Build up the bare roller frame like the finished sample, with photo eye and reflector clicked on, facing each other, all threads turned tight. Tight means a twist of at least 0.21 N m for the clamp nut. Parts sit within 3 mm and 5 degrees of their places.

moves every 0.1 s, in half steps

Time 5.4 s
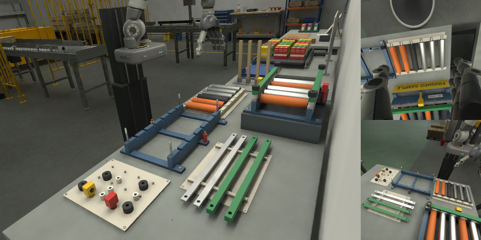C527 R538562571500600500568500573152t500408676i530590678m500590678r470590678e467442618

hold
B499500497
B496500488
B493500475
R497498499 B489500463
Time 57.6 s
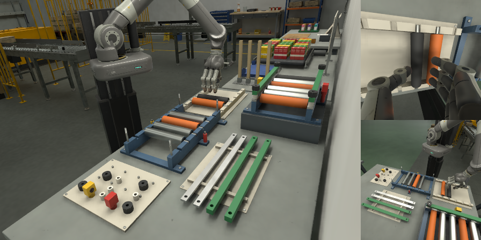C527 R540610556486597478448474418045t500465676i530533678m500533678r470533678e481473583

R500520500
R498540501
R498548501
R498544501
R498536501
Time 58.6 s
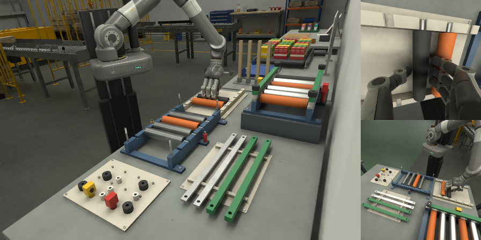C527 R540623556487597478448475418045t500465676i530533678m500533678r470533678e487481584

hold
hold
Rt500505500i500494500m500495500r500495500
hold
Ri500494500m500495500r500495500
Rt500505500i500494500m500495500r500495500
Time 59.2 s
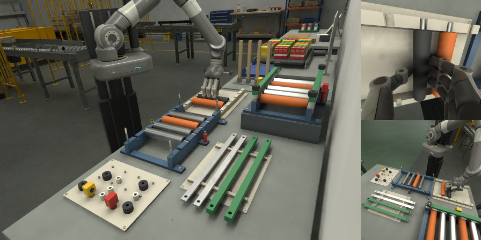C527 R540623556487597478448475418036t500469676i530528679m500528678r470528678e487481584

Rt500499500i500499500m500495500r500495500
Rt500504499i500497499m500498499r500498499
Rt500513496i500493498m500495498r500494498
Rt500523492i500489496m500491497r500491497
R500488500t500524491i500488496m500489497r500489497
R500468500i500487496m500488497r500488497
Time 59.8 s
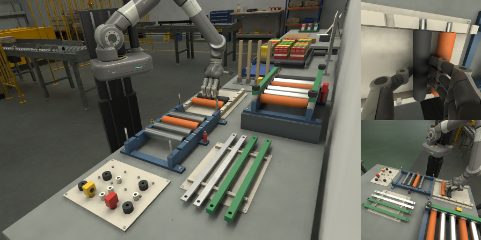C527 R540623556486597478448475418033t500470675i530527678m500527678r470527678e486480584

R499444496
R495422491
R487410479
R477408461
R467420441498500501500
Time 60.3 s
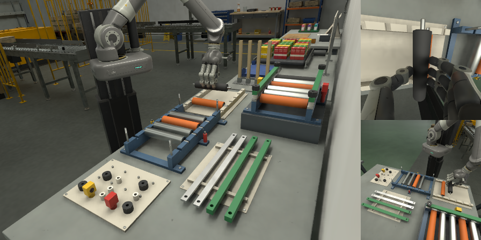C527 R537602551487597479448475418033t500470675i530526678m500527678r470527678e476466580

R460436425
R454456414498500501500
R450472407
R447484403
R447492403497500499500
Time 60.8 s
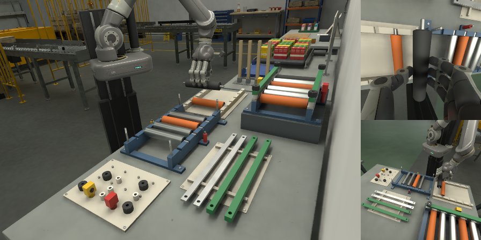C527 R524592528488597478448475418033t500470675i530526678m500527678r470527678e467454568

R449504405
R450518407
R457542421
R468566443
R481572466499500498500
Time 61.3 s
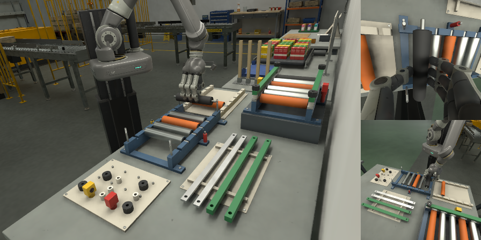C527 R511601505488597477448474419033t500470675i530526678m500527678r470527678e472455558

R493558485
R497534497
R499512503
hold
hold
hold
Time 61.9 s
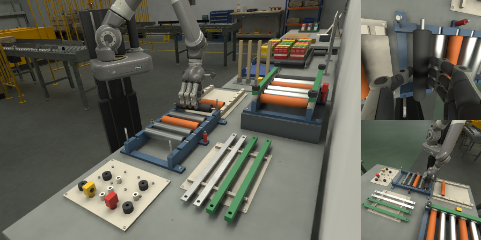C527 R510609504489597477448475419033t500470675i530526678m500527678r470527678e478460556

R498504501
R497510503
R499512503
R500512500
R498508501
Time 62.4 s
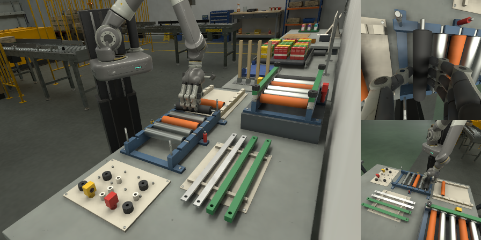C527 R510612504489597477448475419033t500470675i530526678m500527678r470527678e479462556

R495506504
R495506504501502502500
R498510501501502504500
R501512497
R501512497503500501500
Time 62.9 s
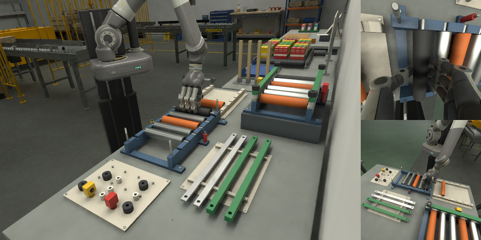C527 R510615504487597478447474419033t500470675i530527678m500527678r470527678e482464556

R502512499
R502510499
R500506500
hold
hold
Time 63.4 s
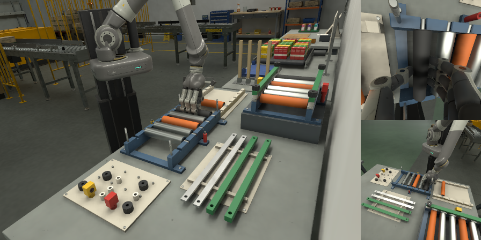C527 R510618504487597478448475419033t500470675i530527678m500527678r470527678e483466555

hold
R500500500t500517494i500491497m500491497r500491497
Rt500506498i500497499m500497499r500497499
Rt500499500i500501500m500501500r500501500
Rt500498500i500502500m500502500r500502500
Rt500497500i500503500m500503500r500503500
Rt500496500i500504500m500504500r500504500
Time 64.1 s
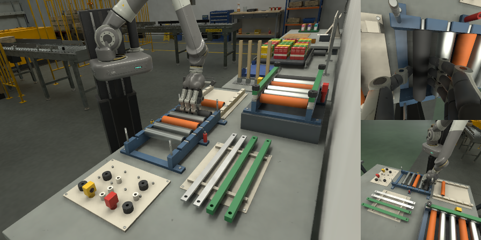C527 R510618504487597478448475419037t500468676i530528678m500529678r470529678e484466555

hold
Rt500498500i500504500m500503500r500503500
R500496500m500502500
R500480500
R501464502
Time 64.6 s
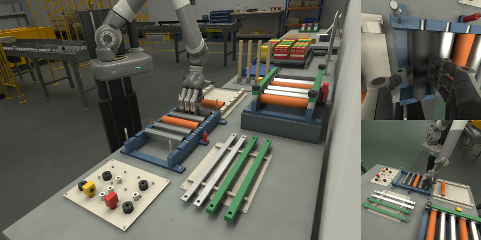C527 R510616504487597478448475419044t500465676i530533678m500533678r470533678e482464555

R503458510
R510462518
R520474536507500496500
R529486552516498491500
R530494556522500489500
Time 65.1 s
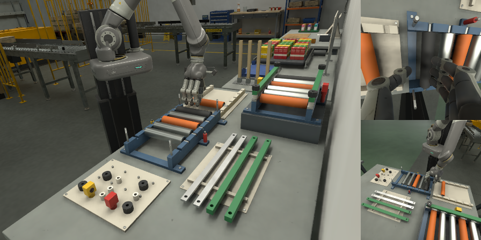C527 R514608512491598484447481417045t500465676i530534678m500533678r470533678e475458555

R532498555525500486500
R532498555526500483500
R529500554526500483500
R527500554527500485500
R530502556527500485500
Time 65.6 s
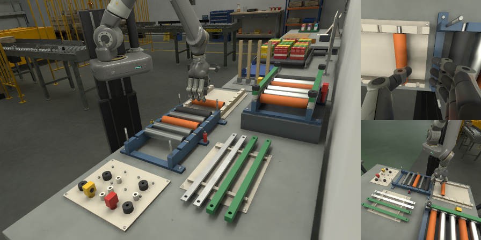C527 R523607527504600506446507416045t500465676i530534678m500533678r470533678e472455543

R532506555524500484500
R529508554523500487500
R523512545516500491500
R518516530
R509512516
